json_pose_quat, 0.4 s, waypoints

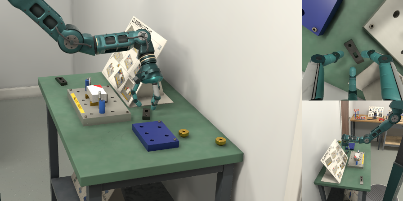R 550 216 49, 0 0 -100, -73 69 -1, 52, tips 0 -34 152, 29 17 152, -30 17 152. Base. Camera 1053 -1467 787, -26 89 -38, 95 30 3
{"arm": {"position": [0.550, 0.216, 0.049], "rotation": [0.001, -0.396, 0.918, -0.003], "gripper": 0.052, "thumb": [0.000, -0.034, 0.152], "index": [0.029, 0.017, 0.152], "middle": [-0.030, 0.017, 0.152]}, "base": [0.000, 0.000, 0.000]}

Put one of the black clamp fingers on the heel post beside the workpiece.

{"arm": {"position": [0.550, 0.216, 0.036], "rotation": [0.001, -0.394, 0.919, -0.002], "gripper": 0.051, "index": [0.028, 0.016, 0.152], "middle": [-0.029, 0.017, 0.152]}}
